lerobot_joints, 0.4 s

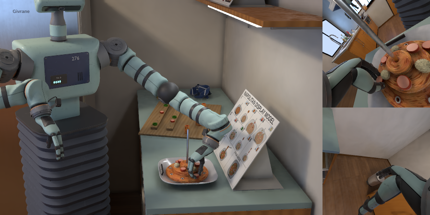R joints 49 67 -46 135 77 -104 105, 419 -204 216, 0 0 -100, 100 0 0, 81, tips 13 -10 103, 18 89 104, 3 90 105. L joints 53 32 -21 35 112 -102 -65, 556 280 42, 0 0 -100, 0 100 0, 17, tips 13 -25 105, 18 -54 105, 4 -54 105. Torso joints 305. Base. Camera 1555 -618 752, -76 56 -32, 59 81 0
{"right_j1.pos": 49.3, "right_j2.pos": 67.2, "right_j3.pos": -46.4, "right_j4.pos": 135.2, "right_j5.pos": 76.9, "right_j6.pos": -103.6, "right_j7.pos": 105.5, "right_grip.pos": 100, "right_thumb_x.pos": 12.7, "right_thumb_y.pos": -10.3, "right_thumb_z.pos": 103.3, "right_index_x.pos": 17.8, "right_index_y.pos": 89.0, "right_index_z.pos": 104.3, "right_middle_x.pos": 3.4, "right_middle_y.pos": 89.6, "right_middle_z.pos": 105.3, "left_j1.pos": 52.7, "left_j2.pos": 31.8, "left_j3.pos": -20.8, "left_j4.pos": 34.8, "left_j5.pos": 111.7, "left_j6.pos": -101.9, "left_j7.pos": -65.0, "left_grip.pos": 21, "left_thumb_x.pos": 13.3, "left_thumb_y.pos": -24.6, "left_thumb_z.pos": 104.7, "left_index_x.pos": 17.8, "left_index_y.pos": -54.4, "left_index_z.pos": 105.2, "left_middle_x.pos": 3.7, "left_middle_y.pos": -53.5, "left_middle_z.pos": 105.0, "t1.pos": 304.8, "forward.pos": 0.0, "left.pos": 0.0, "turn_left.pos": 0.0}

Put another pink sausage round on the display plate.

{"right_j1.pos": 49.3, "right_j2.pos": 67.2, "right_j3.pos": -46.4, "right_j4.pos": 135.2, "right_j5.pos": 76.9, "right_j6.pos": -103.6, "right_j7.pos": 105.5, "right_grip.pos": 100, "right_thumb_x.pos": 12.6, "right_thumb_y.pos": -10.3, "right_thumb_z.pos": 103.3, "right_index_x.pos": 17.8, "right_index_y.pos": 89.0, "right_index_z.pos": 104.3, "right_middle_x.pos": 3.4, "right_middle_y.pos": 89.6, "right_middle_z.pos": 105.3, "left_j1.pos": 52.9, "left_j2.pos": 31.4, "left_j3.pos": -20.8, "left_j4.pos": 33.4, "left_j5.pos": 111.3, "left_j6.pos": -101.4, "left_j7.pos": -66.1, "left_grip.pos": 28, "left_thumb_x.pos": 13.2, "left_thumb_y.pos": -21.1, "left_thumb_z.pos": 104.8, "left_index_x.pos": 17.9, "left_index_y.pos": -57.8, "left_index_z.pos": 105.4, "left_middle_x.pos": 3.7, "left_middle_y.pos": -56.7, "left_middle_z.pos": 105.3, "t1.pos": 304.7, "forward.pos": 0.2, "left.pos": -0.2, "turn_left.pos": 0.0}
